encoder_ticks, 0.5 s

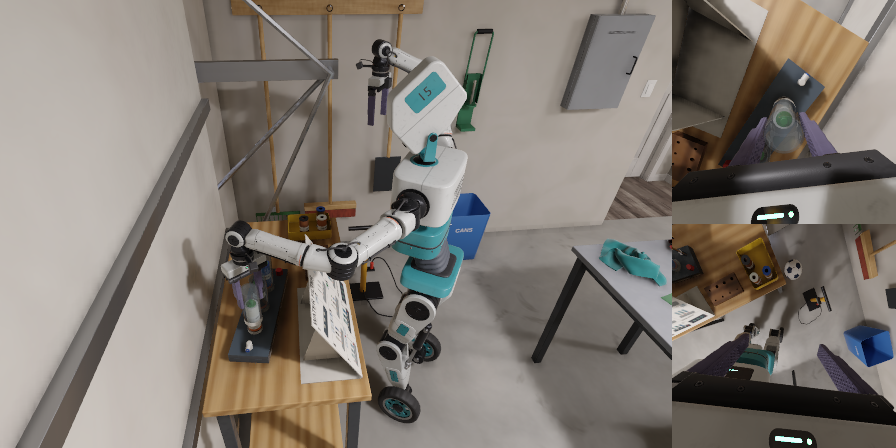R joints 161 30 -115 80 -33 115 -131, 329 -188 541, 0 0 -100, 0 -100 0, 128. L joints 84 77 -73 68 -96 100 148, 424 611 180, -1 0 -100, 38 92 0, 58. Torso joints 393. Base. Camera -220 1298 1105, 36 -74 -57, -89 -45 1
3882,2391,735,2961,1671,3359,560,128,3000,2925,1213,2819,961,3182,3726,58,393,0,0,2048

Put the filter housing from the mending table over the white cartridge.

3881,2388,735,2958,1671,3359,560,128,2948,2931,1199,2823,978,3116,3727,47,392,0,0,2048
